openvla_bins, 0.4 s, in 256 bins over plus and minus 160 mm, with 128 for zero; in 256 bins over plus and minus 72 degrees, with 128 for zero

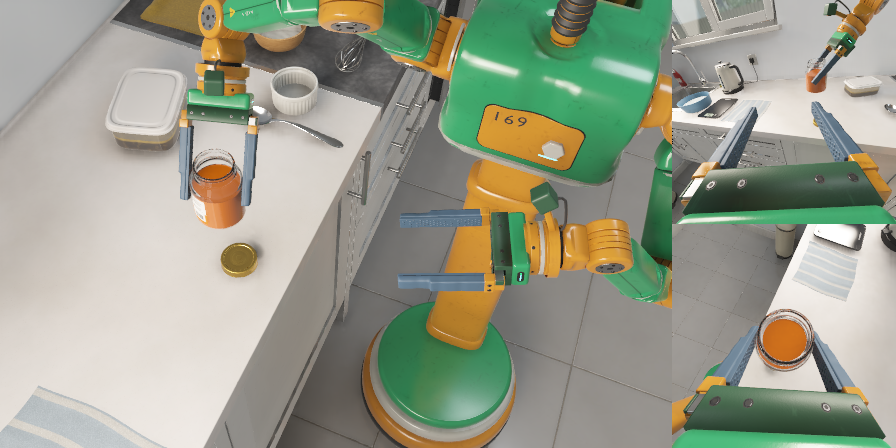R -163 -41 947, -9 97 24, -99 -10 3, 72. L 88 31 840, -99 2 16, 9 -77 63, 80. Camera 972, 3 -58 -82

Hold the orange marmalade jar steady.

173 177 94 128 118 114 196 85 131 145 132 127 128 255
